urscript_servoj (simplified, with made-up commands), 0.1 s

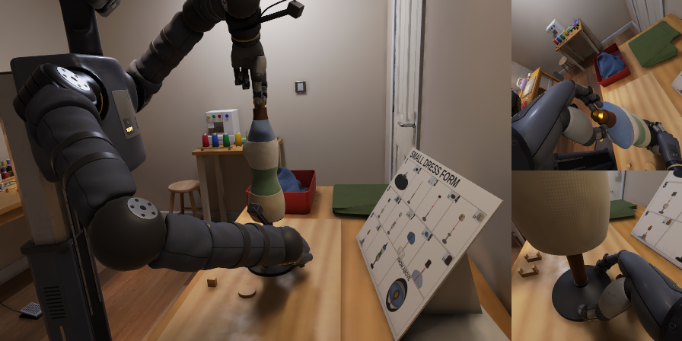R joints 44 47 -77 87 122 -33 -30, 458 -96 834, -36 54 -76, 76 64 9, 70, tips 21 4 124, 24 88 126, 8 90 124, -10 41 65, -21 40 58. L joints 129 -16 -108 68 121 -116 155, 441 -73 1227, 0 0 -100, -11 -99 0, 31, tips 15 -24 124, 24 -70 125, 7 -70 126, -10 -40 66, -21 -39 60. Torso joints 761. Base. Camera 394 -878 1270, 3 97 -25, 100 -5 -8
right: servoj([0.7597, 0.8217, -1.3385, 1.5142, 2.1319, -0.5839, -0.5235])
right: rq_move(69)
right: set_thumb([0.021, 0.004, 0.124])
right: set_index([0.024, 0.088, 0.126])
right: set_middle([0.008, 0.090, 0.124])
right: set_ring([-0.010, 0.041, 0.065])
right: set_little([-0.021, 0.040, 0.058])
left: servoj([2.2510, -0.2756, -1.8889, 1.1849, 2.1197, -2.0171, 2.7100])
left: rq_move(172)
left: set_thumb([0.015, -0.024, 0.124])
left: set_index([0.024, -0.070, 0.125])
left: set_middle([0.007, -0.070, 0.126])
left: set_ring([-0.010, -0.040, 0.066])
left: set_little([-0.021, -0.039, 0.060])
set_torso([0.761])
set_base([0.000, 0.000, 0.0000])

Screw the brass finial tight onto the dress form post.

right: servoj([0.7505, 0.8121, -1.3437, 1.4994, 2.1283, -0.5824, -0.5320])
right: rq_move(74)
right: set_thumb([0.015, 0.006, 0.124])
right: set_middle([0.006, 0.088, 0.126])
left: servoj([2.2465, -0.2766, -1.8911, 1.1768, 2.1155, -2.0178, 2.7009])
left: rq_move(193)
left: set_thumb([0.015, -0.030, 0.125])
left: set_index([0.024, -0.065, 0.125])
left: set_middle([0.007, -0.064, 0.125])
left: set_ring([-0.010, -0.040, 0.065])
set_base([0.000, 0.000, -0.0001])
